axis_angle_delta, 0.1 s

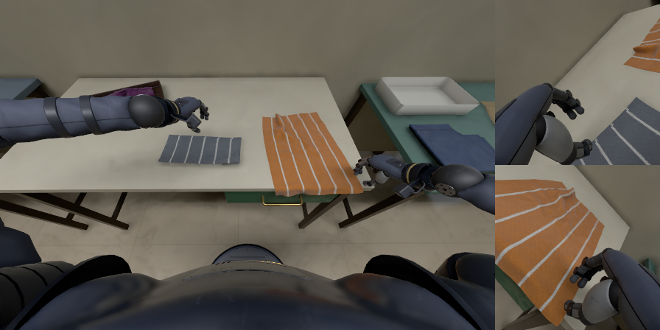R 395 -400 897, 8 3 -100, 95 32 8, 26, tips 15 27 125, 24 67 125, 6 67 125, -10 40 66, -22 39 59. L 559 164 992, 24 -8 -97, -92 31 -25, 40, tips 15 -20 124, 24 -74 126, 6 -74 125, -10 -40 66, -21 -39 60. Base. Head 0 57. Camera 121 0 1403, 54 0 -84, 0 -100 0

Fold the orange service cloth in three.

right position: -0.1 0.0 0.0; rotation: -0.01 -1.00 0.02 0.1; gripper: 2.6; thumb: 0.0 0.0 -0.1; index: 0.0 0.1 0.0; middle: 0.0 0.0 0.0; ring: -0.1 0.0 0.0; little: 0.0 0.0 0.0
left position: -0.1 0.0 0.1; rotation: -0.05 -1.00 0.06 0.1; gripper: 4.0; thumb: 0.0 0.0 0.0; index: 0.0 0.0 0.0; middle: 0.0 0.0 0.0; ring: 0.0 0.0 0.0; little: 0.0 0.0 0.0
base: -2.4 0.0 0.0
